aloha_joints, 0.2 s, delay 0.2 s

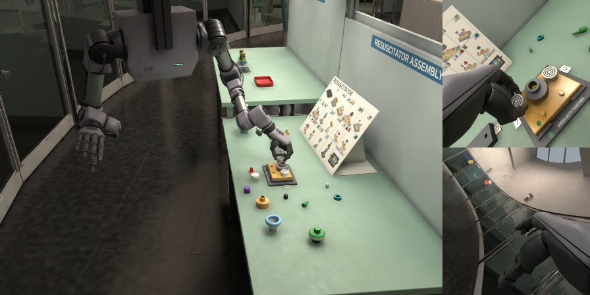R joints -20 14 135 -23 -35 16, 450 -343 342, 69 -31 -65, 71 12 69, 96, tips 15 -12 123, 26 105 124, 5 106 125, -16 106 122, -40 102 103. L joints -43 28 115 -18 -60 84, 229 458 64, 0 0 -100, -58 -82 0, 23, tips 14 -26 124, 22 -64 125, 5 -66 124, -12 -43 55, -28 -40 51. Torso joints 514. Base. Camera 1561 -398 916, -82 35 -45, 40 92 -2
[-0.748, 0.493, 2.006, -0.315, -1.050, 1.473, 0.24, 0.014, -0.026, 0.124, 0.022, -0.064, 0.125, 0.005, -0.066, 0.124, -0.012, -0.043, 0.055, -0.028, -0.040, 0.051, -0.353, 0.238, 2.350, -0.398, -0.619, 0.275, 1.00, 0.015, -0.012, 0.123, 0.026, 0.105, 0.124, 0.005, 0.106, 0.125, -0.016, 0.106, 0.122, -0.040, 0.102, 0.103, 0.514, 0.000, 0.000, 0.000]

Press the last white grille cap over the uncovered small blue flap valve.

[-0.719, 0.589, 2.004, -0.069, -1.094, 1.421, 0.09, 0.021, -0.071, 0.101, 0.020, -0.038, 0.113, 0.005, -0.043, 0.113, -0.012, -0.042, 0.056, -0.027, -0.039, 0.051, -0.355, 0.244, 2.350, -0.401, -0.619, 0.283, 1.00, 0.015, -0.012, 0.123, 0.026, 0.105, 0.124, 0.005, 0.106, 0.125, -0.016, 0.106, 0.122, -0.040, 0.102, 0.103, 0.514, 0.000, 0.000, 0.000]
